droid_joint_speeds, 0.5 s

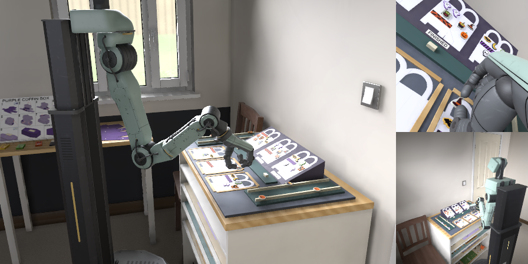R joints 20 9 121 21 -97 -29, 558 -76 38, 1 -1 -100, 95 30 1, 7, tips 22 37 129, 24 73 131, 8 52 82, -13 49 73. Torso joints 601. Base. Camera 495 -1429 619, -7 95 -30, 100 7 -2

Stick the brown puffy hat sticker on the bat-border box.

[-0.17, -0.26, 0.26, -0.09, 0.04, 0.13, 0.97, 0.000, 0.000, 0.000, 0.000, 0.000, 0.000, 0.000, 0.000, 0.000, 0.000, 0.000, 0.000, 0.000, 0.000, 0.000, 0.000]
